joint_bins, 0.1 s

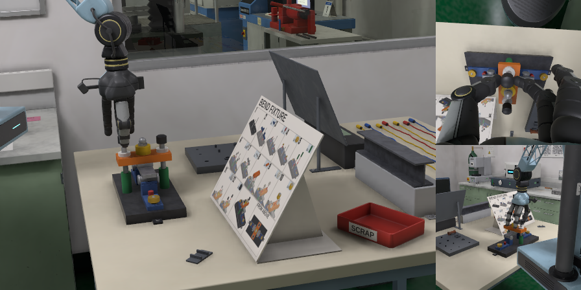R joints 14 13 14 129 -6 38 -107, 532 -11 179, 1 0 -100, -36 93 -1, 20, tips 0 -25 175, 30 95 176, 0 19 176, -30 94 176. Torso joints 474. Base. Camera 1009 -1709 642, -13 95 -27, 99 12 -4

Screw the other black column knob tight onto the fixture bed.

128 128 128 128 128 128 128 9 128 128 128 128 128 128 128 128 128 128 128 128 128 128 128 128
